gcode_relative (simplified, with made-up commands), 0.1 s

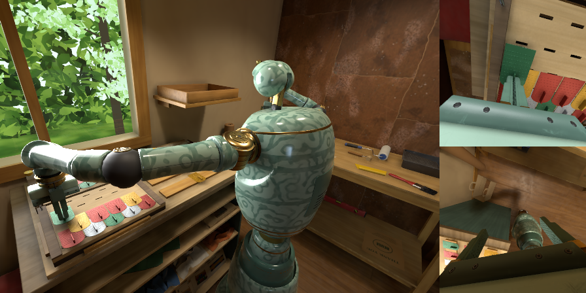R 337 -431 240, 0 1 -100, -86 -50 -1, 110. L 416 665 87, -5 1 -100, 0 -100 -1, 3. Base. Camera -266 687 567, 62 -68 -40, -72 -69 6

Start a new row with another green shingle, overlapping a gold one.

T2 G91 G1 X2.2 Y0.0 Z-0.9 A0.0 B0.0 C0.0 S0.0
